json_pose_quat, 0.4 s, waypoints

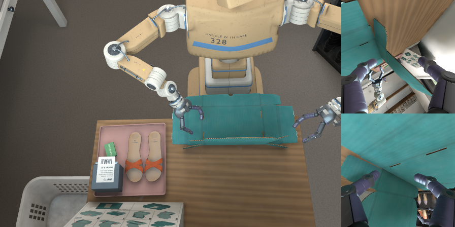R 450 -173 793, 37 50 -78, -80 60 0, 64, tips 0 -44 144, 0 37 139. L 533 250 888, 43 -73 -53, 86 15 49, 80, tips 0 47 146, 0 -50 147. Base. Camera 1022 -125 2155, -42 -11 -90, -2 99 -11
{"right": {"position": [0.450, -0.173, 0.793], "rotation": [0.295, -0.423, 0.844, 0.146], "gripper": 0.064, "thumb": [0.000, -0.044, 0.144], "index": [0.000, 0.037, 0.139]}, "left": {"position": [0.533, 0.250, 0.888], "rotation": [0.476, 0.644, 0.590, -0.101], "gripper": 0.080, "thumb": [0.000, 0.047, 0.146], "index": [0.000, -0.050, 0.147]}, "base": [0.000, 0.000, 0.000]}

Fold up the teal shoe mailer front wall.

{"right": {"position": [0.449, -0.171, 0.794], "rotation": [0.296, -0.423, 0.844, 0.145], "gripper": 0.051, "thumb": [0.000, -0.033, 0.139], "index": [0.000, 0.029, 0.136]}, "left": {"position": [0.527, 0.251, 0.887], "rotation": [0.471, 0.646, 0.592, -0.102], "gripper": 0.060, "thumb": [0.000, 0.038, 0.138], "index": [0.000, -0.037, 0.139]}}
